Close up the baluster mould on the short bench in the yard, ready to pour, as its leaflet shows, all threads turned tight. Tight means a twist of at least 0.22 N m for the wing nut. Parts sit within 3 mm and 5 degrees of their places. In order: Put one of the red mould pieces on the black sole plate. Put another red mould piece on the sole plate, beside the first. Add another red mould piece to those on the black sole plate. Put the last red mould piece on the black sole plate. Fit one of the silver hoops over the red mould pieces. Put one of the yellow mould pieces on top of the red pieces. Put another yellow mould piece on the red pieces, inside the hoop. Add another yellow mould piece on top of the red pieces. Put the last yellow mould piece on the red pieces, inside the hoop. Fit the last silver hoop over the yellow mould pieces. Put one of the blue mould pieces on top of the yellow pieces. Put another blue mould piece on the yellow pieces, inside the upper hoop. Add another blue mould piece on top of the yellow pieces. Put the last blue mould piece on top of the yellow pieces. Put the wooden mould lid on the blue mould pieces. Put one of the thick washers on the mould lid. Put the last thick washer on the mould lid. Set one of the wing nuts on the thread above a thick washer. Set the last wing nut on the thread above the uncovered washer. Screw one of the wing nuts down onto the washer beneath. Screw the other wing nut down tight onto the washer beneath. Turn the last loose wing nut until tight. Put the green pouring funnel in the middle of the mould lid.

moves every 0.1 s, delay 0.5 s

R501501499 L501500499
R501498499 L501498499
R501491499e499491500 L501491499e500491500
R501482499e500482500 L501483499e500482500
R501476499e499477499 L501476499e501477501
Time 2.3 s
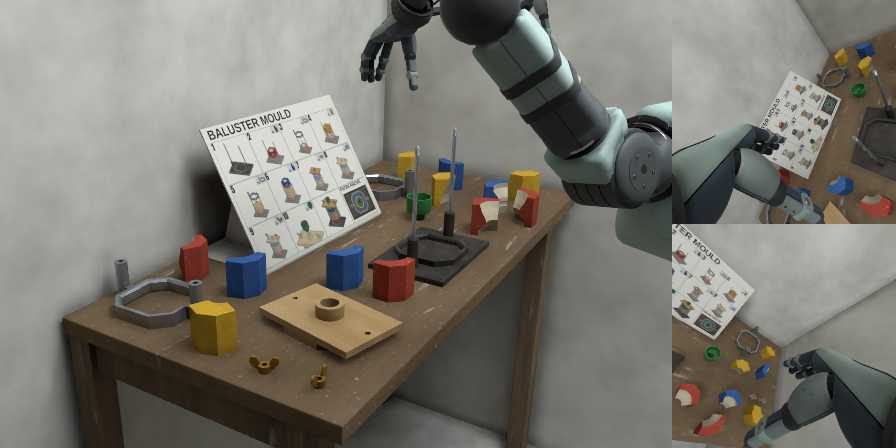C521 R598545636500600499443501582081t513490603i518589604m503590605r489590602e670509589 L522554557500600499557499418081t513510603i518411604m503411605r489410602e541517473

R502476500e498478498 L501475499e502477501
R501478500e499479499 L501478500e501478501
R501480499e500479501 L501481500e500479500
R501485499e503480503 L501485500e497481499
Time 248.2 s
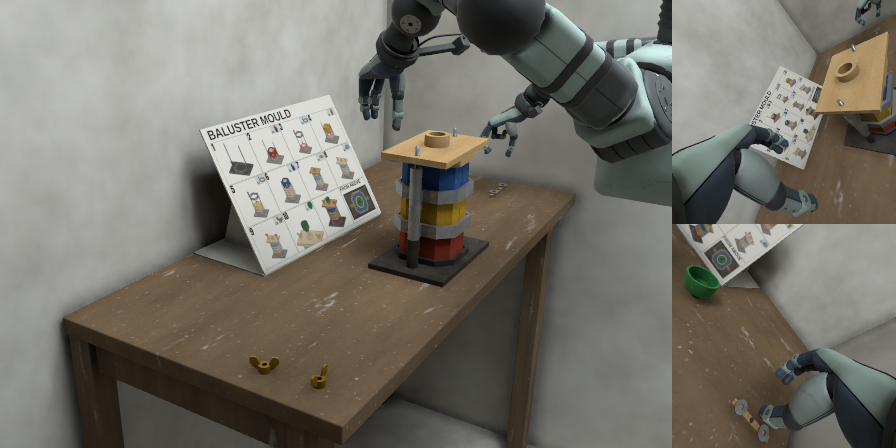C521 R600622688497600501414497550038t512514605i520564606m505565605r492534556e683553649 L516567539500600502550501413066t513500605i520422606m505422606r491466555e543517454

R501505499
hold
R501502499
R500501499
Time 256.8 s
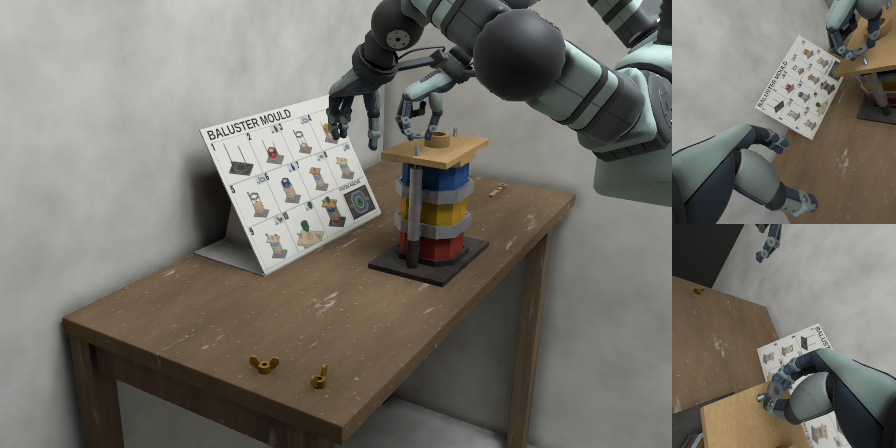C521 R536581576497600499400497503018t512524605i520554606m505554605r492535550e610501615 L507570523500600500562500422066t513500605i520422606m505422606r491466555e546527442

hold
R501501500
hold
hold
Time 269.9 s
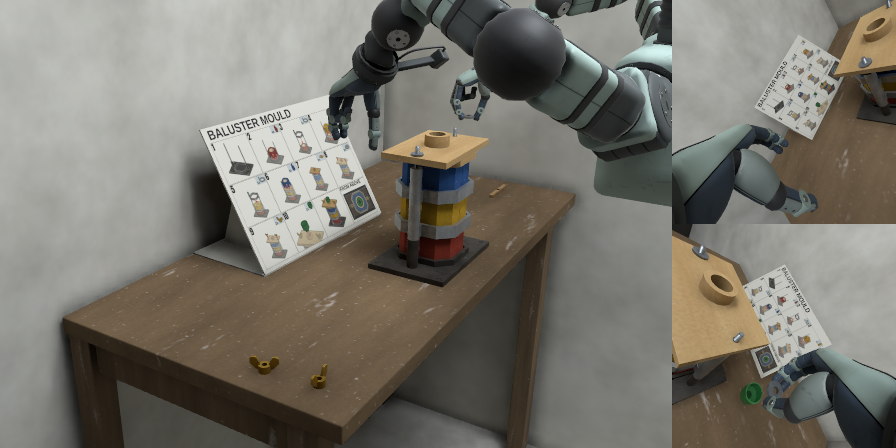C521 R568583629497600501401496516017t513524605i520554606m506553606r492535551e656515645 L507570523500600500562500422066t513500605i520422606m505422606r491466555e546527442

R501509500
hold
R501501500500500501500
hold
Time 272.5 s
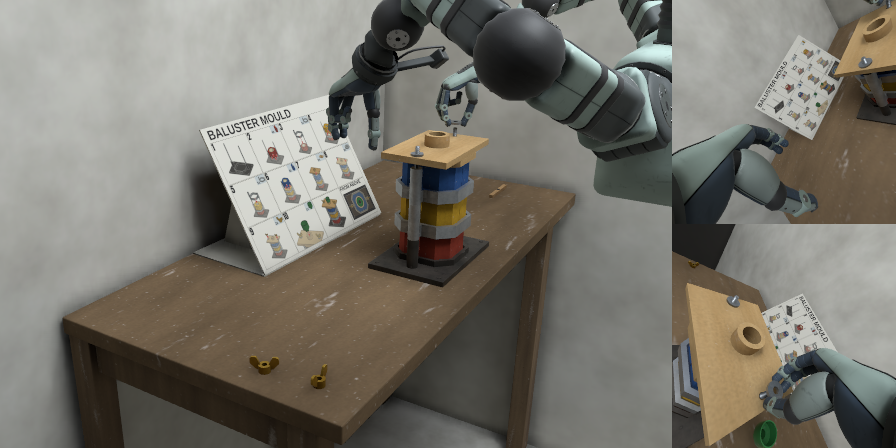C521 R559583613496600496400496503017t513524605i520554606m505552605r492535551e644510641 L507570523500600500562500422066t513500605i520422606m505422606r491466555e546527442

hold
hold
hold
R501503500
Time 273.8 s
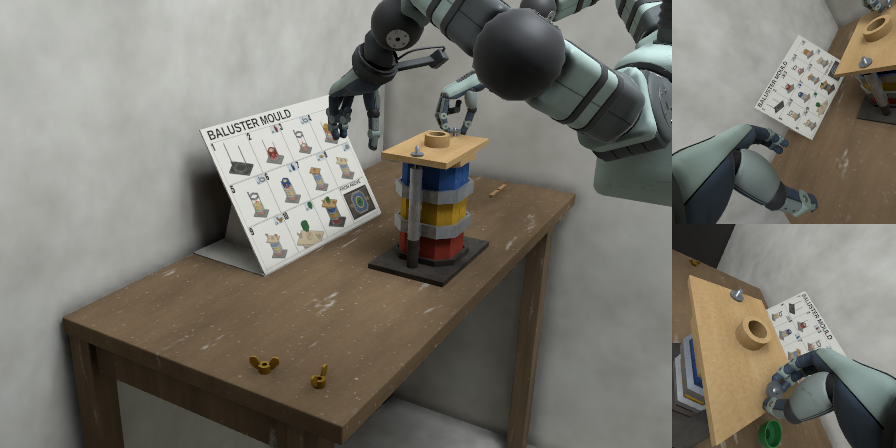C521 R559587613496600495400496503018t513523605i521555606m505553606r492535551e643512643 L507570523500600500562500422066t513500605i520422606m505422606r491466555e546527442

Ri499507499r500499504
hold
Rr500500502
hold
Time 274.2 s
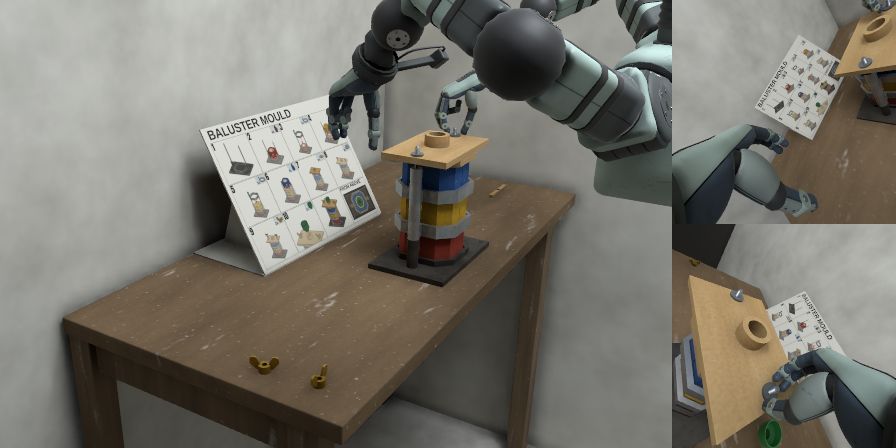C521 R559587613496600495400496503020t513522605i521556606m505554606r492535551e643512643 L507570523500600500562500422066t513500605i520422606m505422606r491466555e546527442

hold
Ri500499500
hold
hold
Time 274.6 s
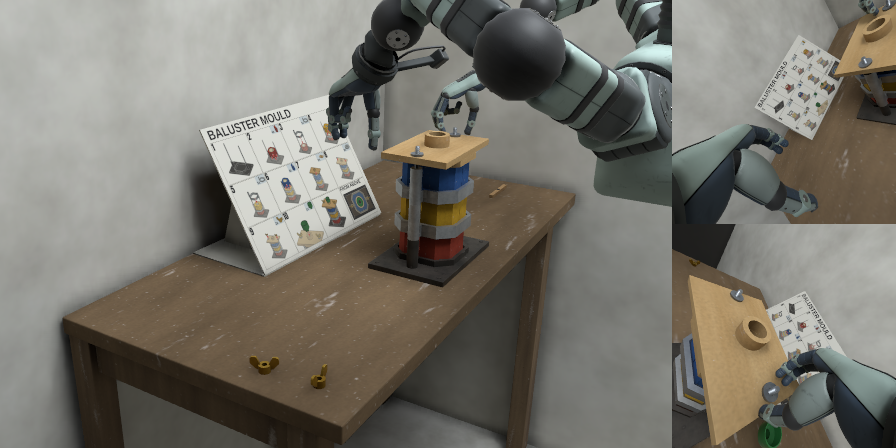C521 R559587613496600495400496503037t512514605i520565605m505564606r492534554e643512643 L507570523500600500562500422066t513500605i520422606m505422606r491466555e546527442

hold
R502490499 L496503494500502500500t500497500i500501500m500503500
R502479500 L490508487500504500500t500494500i500505500m500506500
R504468503501501500500e514491495 L485516481500506501500t500491500i500508500m500509500
R508463509501502499500 L482524478500509501500t500489500i500510500m500511500
R519466523501504499500 L478532475501512501500t500489500i500510500m500507500
R530474538502506499500 L475538472501515500500t500497500i500505500m500505500
R537484546502507498500e540525512 L474542470500517500500t500497500i500504500m500504500
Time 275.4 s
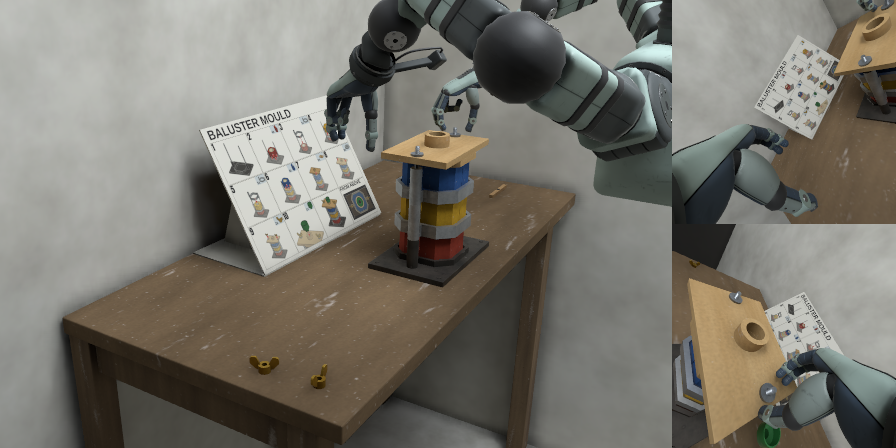C521 R559584613496600495400496503038t512514605i520564605m505564606r492534555e644511642 L505570521500600500560500420063t513498605i520422606m505423606r491466555e546527442

R538492547502507498500e533537517 L473543470500519501500m500502499
R534499544501507498500e526537515 L472545470501519501500t501488498i500508499m500506498r500500499
R529502538501505498500e521529509 L472546470501519501500t500499500i500502500m500501500r501500500
R523507528501504498500 L474548471501519501500t500501500r501500500
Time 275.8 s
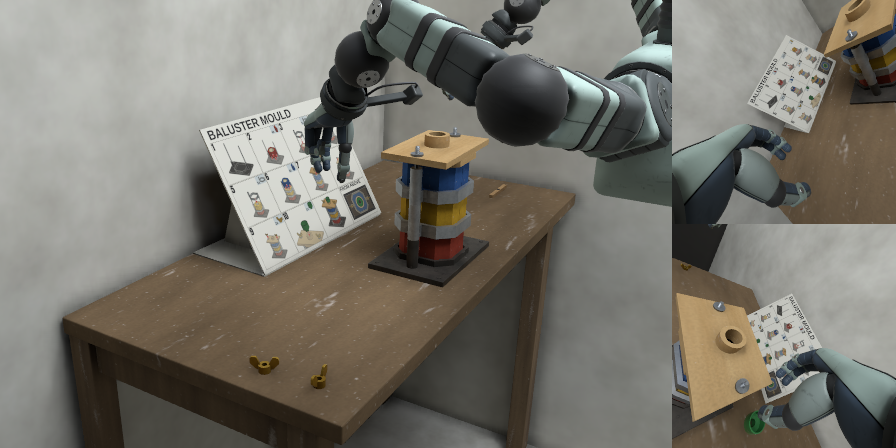C521 R565570620496600497400497508038t512514605i520564605m505564606r492534555e653508641 L497582511500600501548501412040t513487605i520434606m505434606r491466555e547537437

R516509519 L476549474501518501500r500500501
R508507509501501499500 L480549478501515501500i500499500m500499500
L485547484501512501500
R501501499 L492542490500507501500
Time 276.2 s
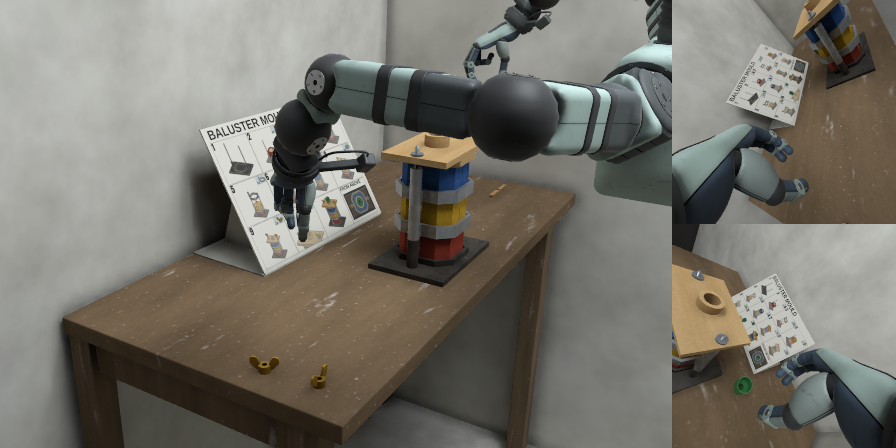C521 R579567639498600498402499518038t512514605i520564605m505564606r492534555e668521646 L485600498501600502522502403029t513481604i520439605m505439605r491466555e545542438

L498536495500504501500
L500525499
L501516500
L501508500
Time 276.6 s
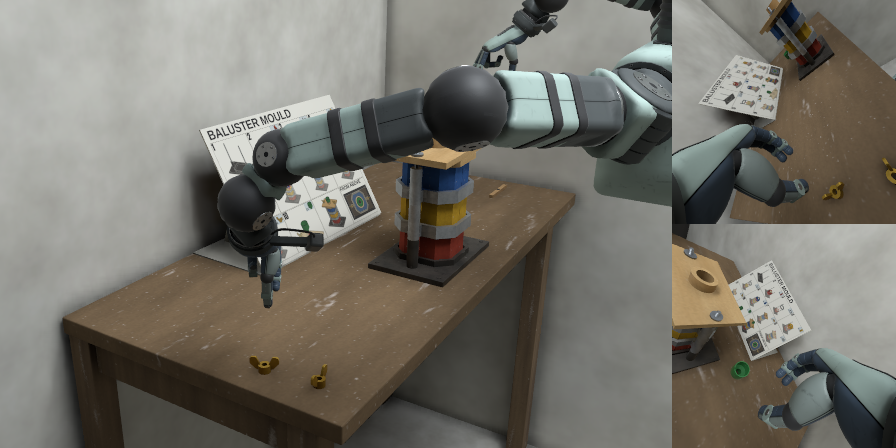C521 R585569646500600499402500520038t512514605i520564605m505564606r492534555e674528648 L475621488501600503498503400034t513484604i520438606m505437605r492466556e535542450

L501505500
hold
L501501500
hold
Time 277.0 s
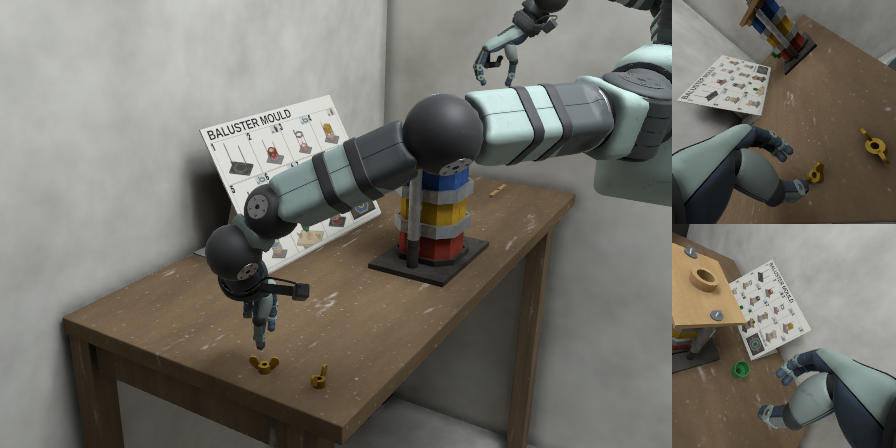C521 R585569646500600499402500520038t512514605i520564605m505564606r492534555e673528648 L474634486501600504492504400034t513484604i520438606m505437605r492466556e530551456

hold
hold
hold
hold
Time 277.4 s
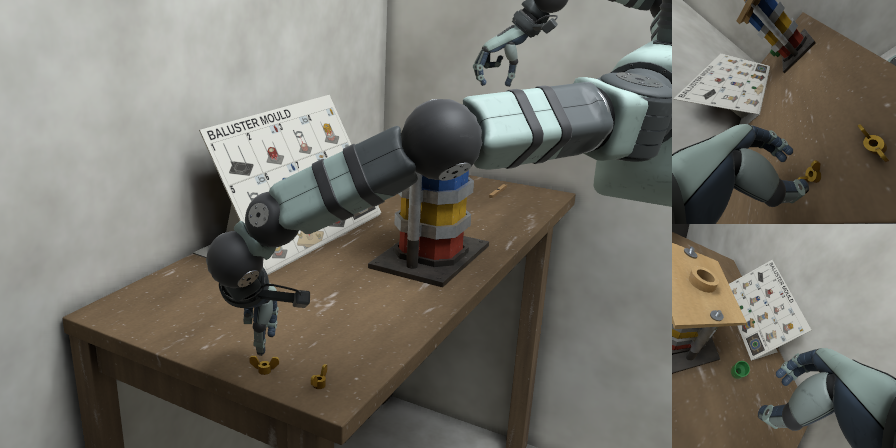C521 R585569646500600499402500520038t512514605i520564605m505564606r492534555e673528648 L474636486500600503492503400034t513484604i520438606m505437605r492466556e530552456

L501501501
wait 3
L500508499500500499500
L500515499
L501520500499500499500
L501521500
L501517500
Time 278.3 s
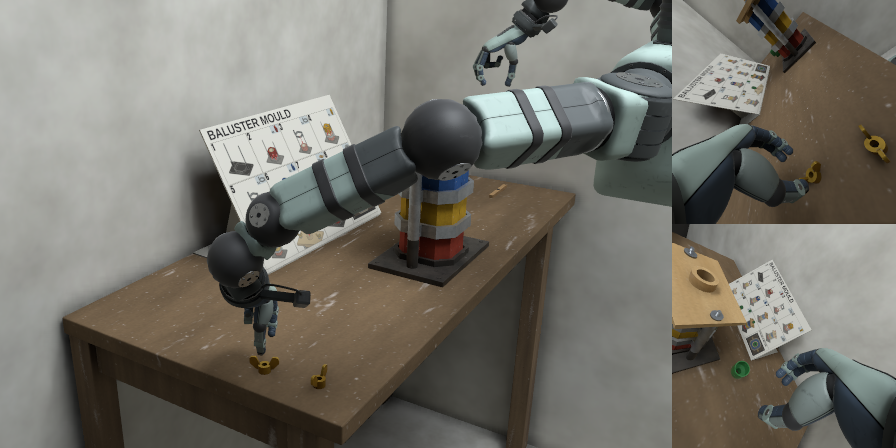C521 R585569646500600499402500520038t512514605i520564605m505564606r492534555e673528648 L474636486500600503492503400034t513484604i520438606m505437605r492466556e530552456

L500511499500499500500
L500506499
L501504500
L501502500
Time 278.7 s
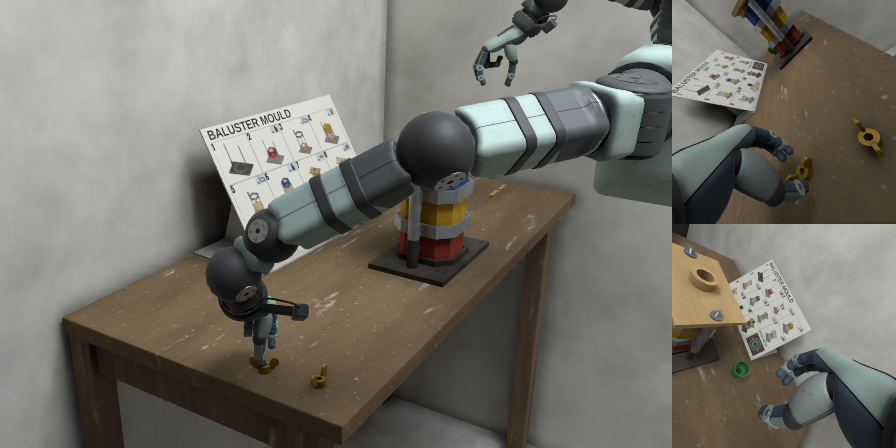C521 R584569646500600499402500520038t512514605i520564605m505564606r492534555e673528648 L474642486502600503492503400034t513484604i520438606m505437605r492466556e529556459

L501502500
hold
hold
L501501499t500499500
